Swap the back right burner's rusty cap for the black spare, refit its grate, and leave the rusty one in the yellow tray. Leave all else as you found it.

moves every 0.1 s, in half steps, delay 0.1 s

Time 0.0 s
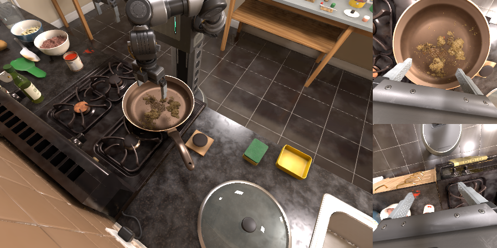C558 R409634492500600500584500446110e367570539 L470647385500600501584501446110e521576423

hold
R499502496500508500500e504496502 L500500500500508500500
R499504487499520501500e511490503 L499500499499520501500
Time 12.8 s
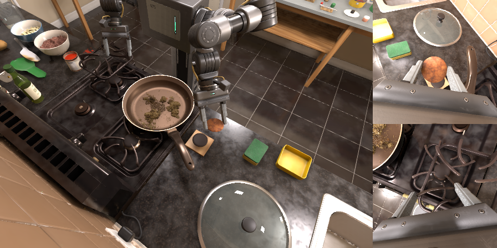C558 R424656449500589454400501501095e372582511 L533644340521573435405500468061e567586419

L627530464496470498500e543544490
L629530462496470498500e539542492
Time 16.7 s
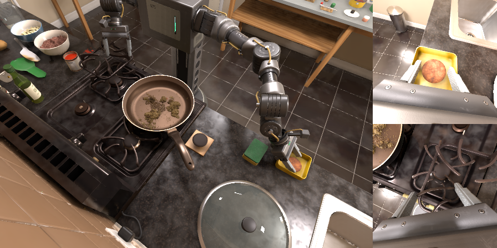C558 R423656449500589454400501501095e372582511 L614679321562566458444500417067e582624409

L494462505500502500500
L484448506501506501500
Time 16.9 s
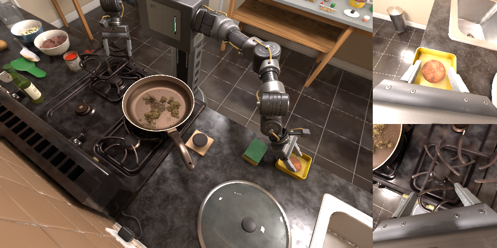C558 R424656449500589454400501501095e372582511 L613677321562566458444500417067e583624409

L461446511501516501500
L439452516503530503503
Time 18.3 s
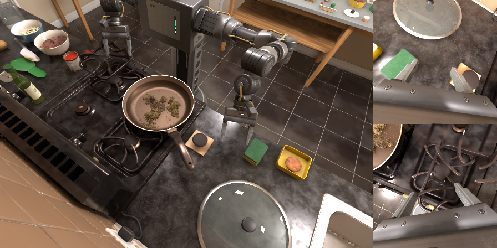C558 R424656449500589454400501501095e372582511 L547663337486578440403500524081e598621421

L390504537509562497500e465478480
L403504533509556497503
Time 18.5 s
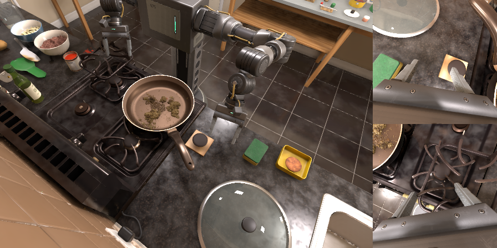C558 R424656449500589454400501501095e372582511 L535663341474581447411501545081e595618419

L428504526506542497500
L454502518503526497500
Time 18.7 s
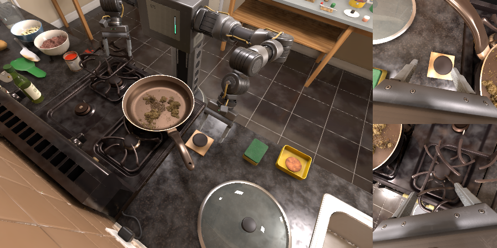C558 R423656449500589454400501502095e372582511 L523664345464583457424500565084e590616416

L477502510503514500500
L490500504
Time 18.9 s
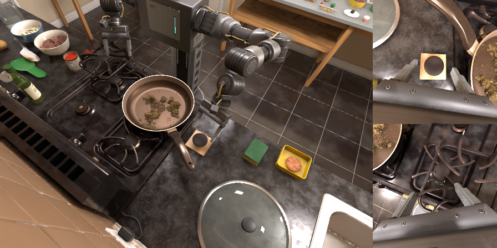C558 R423656449500589454400501502095e372582511 L520664346462583460428501570084e589616416

L499500501500502500500
hold
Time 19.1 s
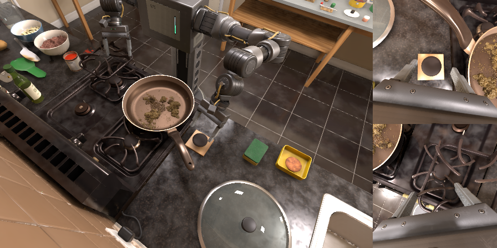C558 R424656449500589454400501501095e372582511 L519664346460584462430500572084e588615415

hold
hold
hold
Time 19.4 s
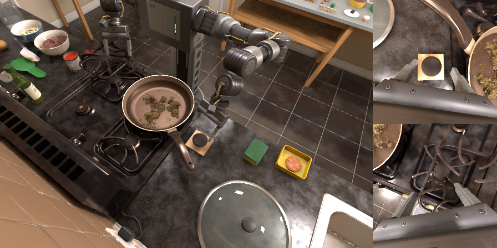C558 R423656449500589454400501501095e372582511 L519664346461584462430500572084e588615415

L499508499500500500497
L497520494
L498536489
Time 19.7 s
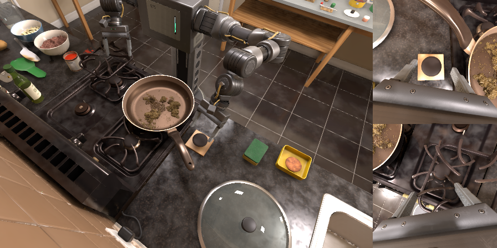C558 R423656449500589454400501501095e372582511 L518665346461584462430500572084e588616415

L499546487501500501494
L499542490
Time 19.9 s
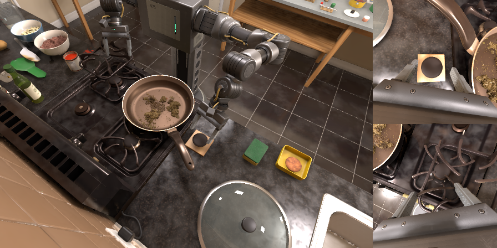C558 R423656449500589454400501502095e372582511 L518668345461584462430500572081e588617414

L500532497
L500518500
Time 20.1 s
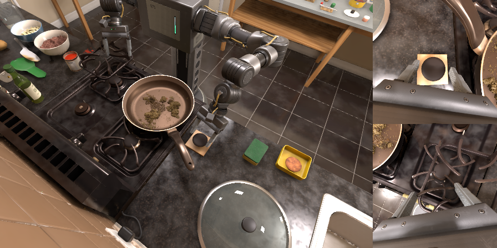C558 R423656449500589454400501502095e372582511 L518673344460584462430499572075e588619414

hold
hold
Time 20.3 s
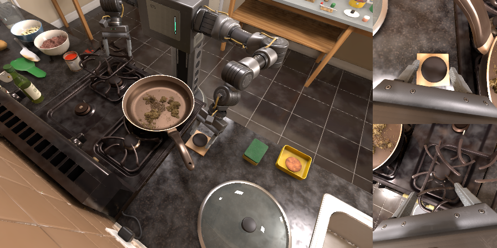C558 R424656449500589454400501501095e372582511 L518675343460584462430499572075e588620414

L501500501
L501500501500500500472
hold
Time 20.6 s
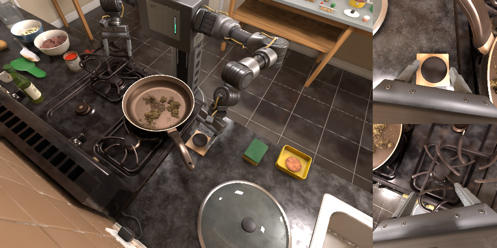C558 R423656449500589454400501501095e372582511 L518675343460584462430499572075e588620414

hold
hold
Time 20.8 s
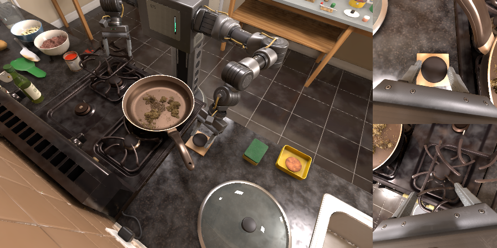C558 R423656449500589454400501501095e372582511 L518675343460584462430499572062e588620414

hold
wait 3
L501490501
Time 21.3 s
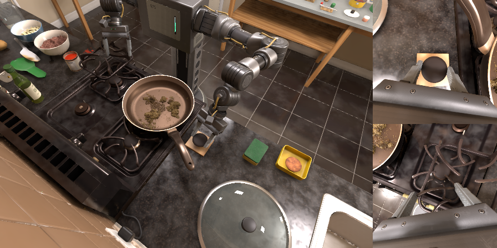C558 R423656449500589454400501501095e372582511 L518675343460584462430499572061e588620414

L499476501
L496450501
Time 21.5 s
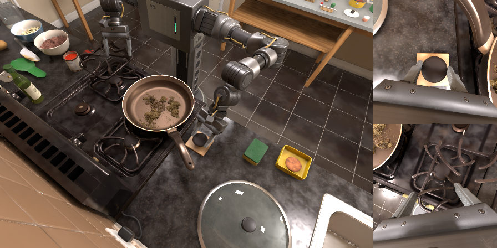C558 R423656449500589454400501501095e372582511 L518675343460584462430499572061e588620414

L493426504
L486400508e473442500
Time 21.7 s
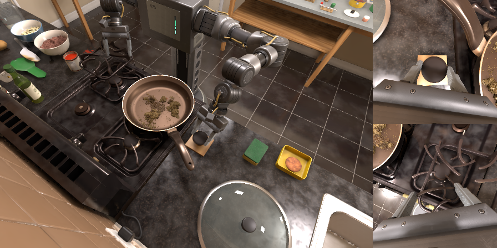C558 R424656449500589454400501501095e372582511 L518669343460584462430499572061e587618414

L476384509
L458384514
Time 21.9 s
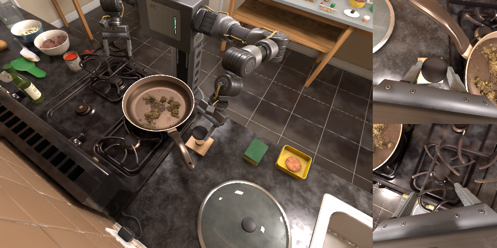C558 R424656449500589454400501501095e372582511 L516659344460584462431499572061e585614414

L441398522e446426504
L417422531e440430503
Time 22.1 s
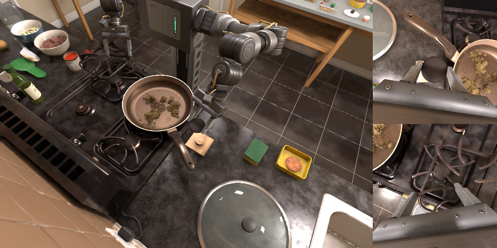C558 R424656449500589454400501502095e372582511 L509645346460584463431499572061e578603414

L400446536
L382472541499502499500
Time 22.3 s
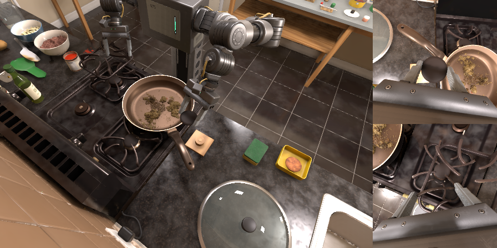C558 R424656449500589454400501501095e372582511 L502640349460584462431499572061e575599414

L375488542
L374504543500502500500
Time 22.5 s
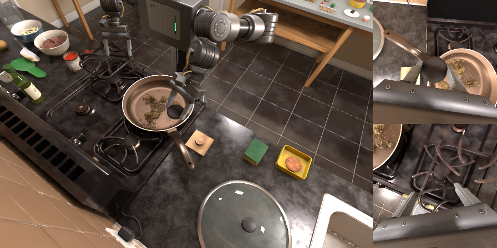C558 R423656449500589454400501502095e372582511 L487638353461584462431500572061e563594412

L375512545
L375520545e411490490
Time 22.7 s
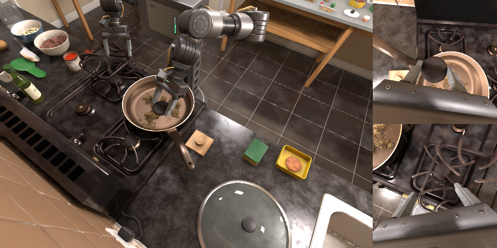C558 R423656449500589454400501502095e372582511 L474639358461584463431500573061e554592411

L377524546499502501500e407490494
L378526545500504500500e402494498
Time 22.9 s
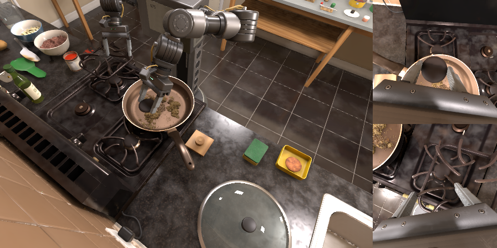C558 R423656449500589454400501501095e372582511 L465641361461584463431500573061e550592410

L375526545e397500500
L377528544e392504505
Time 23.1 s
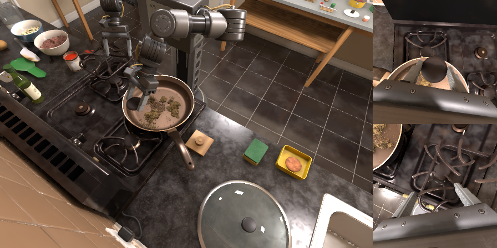C558 R423656449500589454400501502095e372582511 L452644365460584464432500574061e540591410

L377530544499502501500e389508510
L380532544e390512517
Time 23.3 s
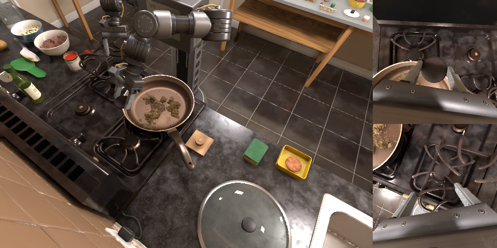C558 R423656449500589454400501502095e372582511 L439647369460584464433500574061e528591410

L380536544
L381542542
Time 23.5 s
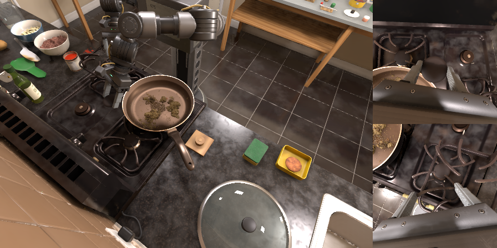C558 R423656449500589454400501502095e372582511 L424652374460584464433500574061e511594413

L381544542499502501500
L381546542
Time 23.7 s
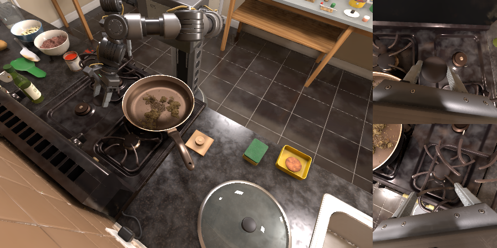C558 R423656449500589454400501502095e372582511 L414655377460584464433500574061e505595414

L385546541
L397546536
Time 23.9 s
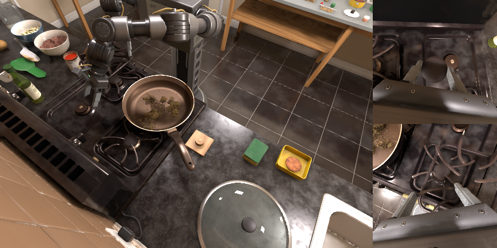C558 R423656449500589454400501502095e372582511 L399661382459584464434500575061e487601421

L411550531499502501500
L440550518
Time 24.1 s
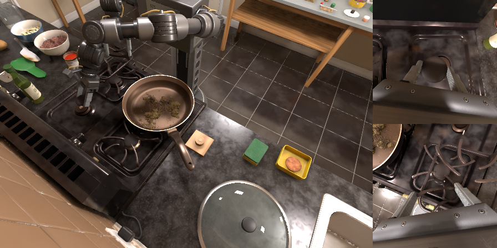C558 R423656449500589454400501502095e372582511 L389667386459584464434500575061e477606426

L464550509
L486542499
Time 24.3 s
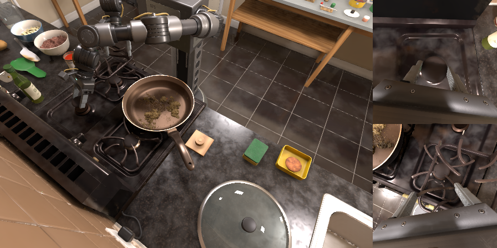C558 R423656449500589454400501502095e372582511 L386671387459584464434500575061e474608428

L496532498
L501516499
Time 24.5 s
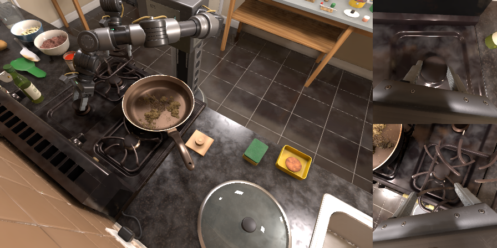C558 R423656449500589454400501501095e372582511 L384676386459584464434500575061e472613428

hold
L503500500
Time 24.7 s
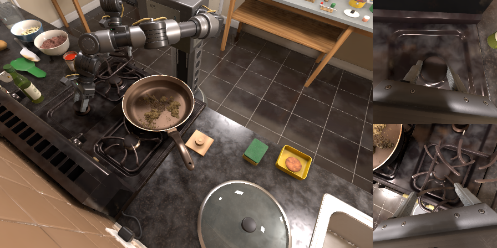C558 R423656449500589454400501501095e372582511 L384677386459584464434500575061e472613428

hold
hold
L500504500
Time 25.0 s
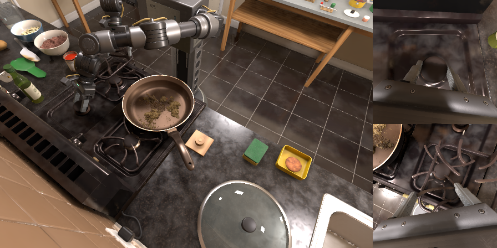C558 R423656449500589454400501501095e372582511 L385677386459584464434500575061e472613428

L500510500
L500512500
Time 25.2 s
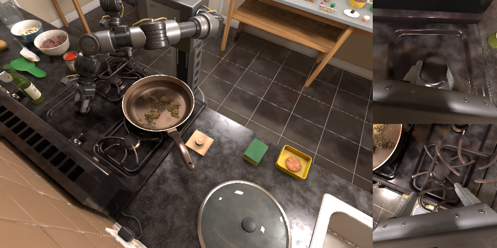C558 R423656449500589454400501502095e372582511 L384678386459584464434500575061e472614427

L501508499
L500506500
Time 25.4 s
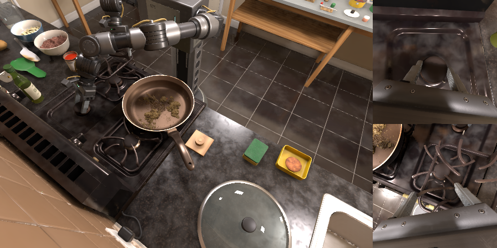C558 R423656449500589454400501502095e372582511 L384679386459584464434500575061e472615427

hold
hold
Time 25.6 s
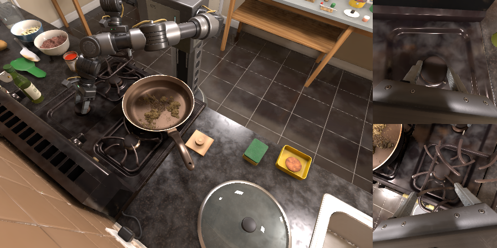C558 R423656449500589454400501501095e372582511 L384680386459584464434500575061e472615427

hold
L500502500500500500514
hold
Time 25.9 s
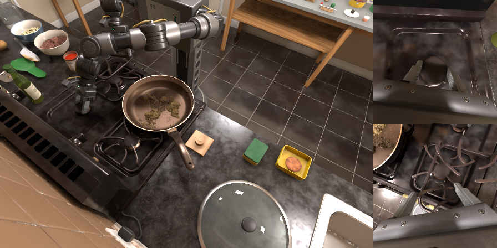C558 R423656449500589454400501501095e372582511 L384680386459584464434500575061e472615427

hold
hold
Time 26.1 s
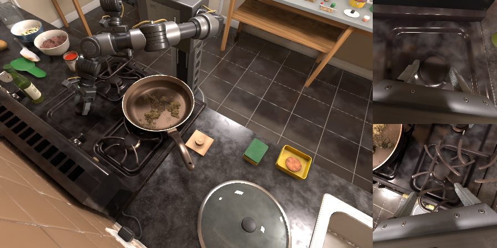C558 R423656449500589454400501501095e372582511 L384680386459584464434500575075e472615427

L501496501
L503490503
L504482504
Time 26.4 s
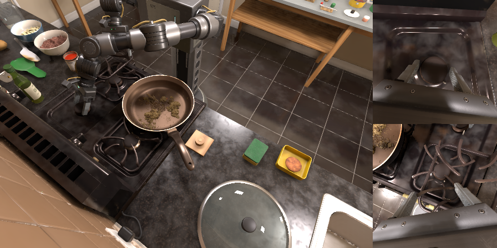C558 R423656449500589454400501501095e372582511 L384680386459584464434500575075e472615427

L511464503
L523448501
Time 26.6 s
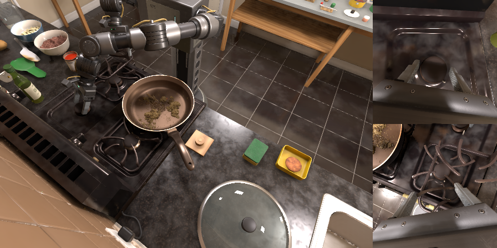C558 R423656449500589454400501501095e372582511 L385678386459584464434500575075e473613427

L547438497500498500500
L568436494501496499500
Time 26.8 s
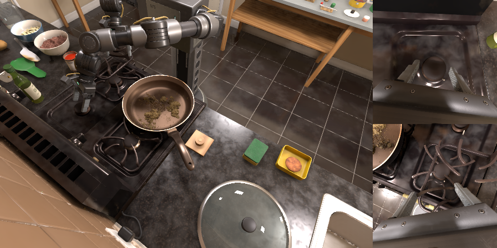C558 R423656449500589454400501501095e372582511 L386674386459584464434500575075e475611426

R499496490500500506500 L592436488501494499500e589438461
R492496477 L607438486500494500500
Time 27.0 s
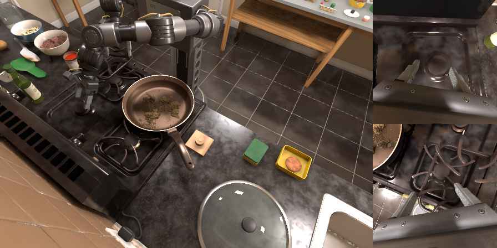C558 R423656449500589454400501501095e372582511 L393667386459584464433500574075e481606423

R483496453 L617440484500494500500
R476496430e504516477 L618440483501494499500
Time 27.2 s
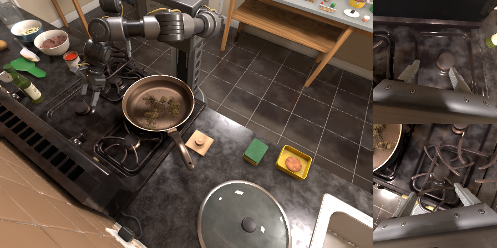C558 R423656447500589454400500501095e372582510 L403661385460584463432500573075e491599419

R469498411e510520469 L617444482501494499500
R465498401e518520464 L620448482501494499500
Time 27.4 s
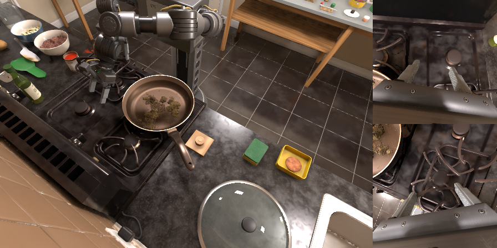C558 R421656440500589454400500501095e373584508 L415655383460583462430500572075e502595415

R464496397e526518460 L624454483501494499500
R466494395e531516457 L624458483501494499500e613462499
